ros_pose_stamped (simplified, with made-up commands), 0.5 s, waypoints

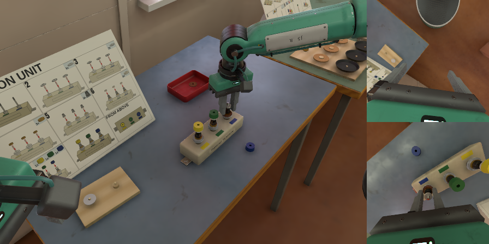R 372 -612 79, 1 -1 -100, 78 63 0, 25. L 537 -40 307, 0 0 -100, 0 100 0, 110. Base. Camera 326 34 636, 20 -70 -69, -97 -24 -3
right_pose: {position: {x: 0.3719, y: -0.6121, z: 0.0789}, orientation: {x: 0.430, y: 0.903, z: -0.001, w: 0.004}}
right_gripper: {position: 0.0247}
left_pose: {position: {x: 0.5368, y: -0.0399, z: 0.3066}, orientation: {x: 0.000, y: -1.000, z: -0.001, w: 0.001}}
left_gripper: {position: 0.1100}
base: {forward: 0.0000, left: 0.0000, turn_left: 0.000}

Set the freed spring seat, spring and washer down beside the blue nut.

right_pose: {position: {x: 0.3719, y: -0.6123, z: 0.0704}, orientation: {x: 0.430, y: 0.903, z: -0.002, w: 0.006}}
left_pose: {position: {x: 0.5368, y: -0.0399, z: 0.3064}, orientation: {x: 0.000, y: -1.000, z: -0.001, w: 0.001}}
base: {forward: 0.0001, left: -0.0001, turn_left: 0.000}
